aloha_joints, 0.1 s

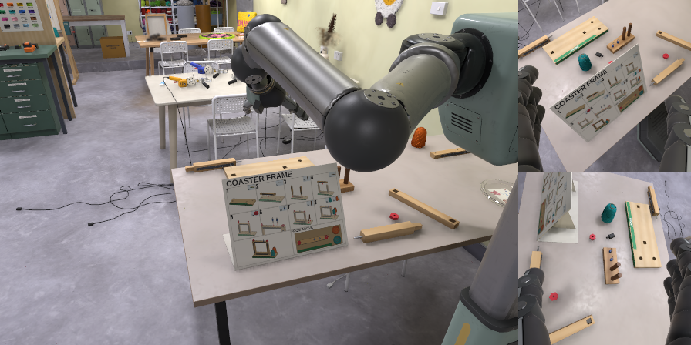R joints 56 55 -46 116 -65 5 135, 530 -103 1225, 23 71 -67, 94 0 33, 126, tips 0 -75 145, 23 74 147, 0 74 147, -23 74 147. L joints 95 135 -78 132 -58 35 150, 319 454 1294, 62 -46 -64, -66 -75 -10, 126, tips 0 76 145, 23 -74 147, 0 -74 147, -23 -74 147. Torso joints 926. Base. Camera -496 748 1594, 83 -26 -49, -29 -96 1
[1.660, 2.349, -1.367, 2.295, -1.019, 0.619, 2.613, 1.00, 0.000, 0.076, 0.145, 0.023, -0.074, 0.147, 0.000, -0.074, 0.147, -0.023, -0.074, 0.147, 0.983, 0.967, -0.809, 2.025, -1.140, 0.093, 2.359, 1.00, 0.000, -0.075, 0.145, 0.023, 0.074, 0.147, 0.000, 0.074, 0.147, -0.023, 0.074, 0.147, 0.926, 0.000, 0.000, 0.000]

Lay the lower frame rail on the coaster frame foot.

[1.660, 2.350, -1.366, 2.295, -1.020, 0.620, 2.612, 1.00, 0.000, 0.076, 0.145, 0.023, -0.074, 0.147, 0.000, -0.074, 0.147, -0.023, -0.074, 0.147, 0.946, 0.994, -0.820, 2.038, -1.115, 0.076, 2.274, 1.00, 0.000, -0.072, 0.145, 0.023, 0.070, 0.147, 0.000, 0.070, 0.147, -0.023, 0.070, 0.147, 0.925, 0.000, 0.000, 0.000]
